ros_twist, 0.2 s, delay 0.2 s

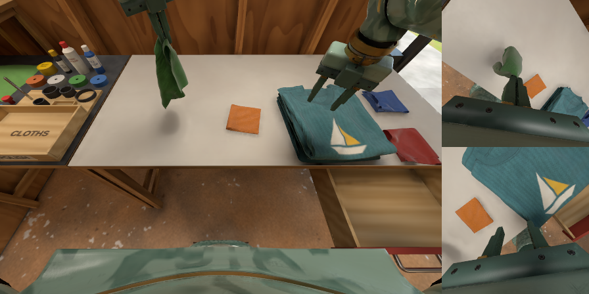R 481 -263 1017, 9 1 -100, -50 -86 -6, 49. L 578 131 1120, 26 0 -96, 48 -87 13, 3. Base. Head 0 57. Camera 165 0 1289, 54 0 -84, 0 -100 0

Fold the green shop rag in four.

right_twist: {linear: {x: 0.000, y: 0.000, z: 0.000}, angular: {x: 0.00, y: 0.00, z: 0.00}}
right_gripper: {position: 0.049}
left_twist: {linear: {x: 0.000, y: 0.000, z: 0.000}, angular: {x: 0.00, y: 0.00, z: 0.00}}
left_gripper: {position: 0.005}
cmd_vel: {linear: {x: 0.033, y: 0.198}, angular: {z: -0.01}}
head: {pan: 0.00, tilt: 0.00}
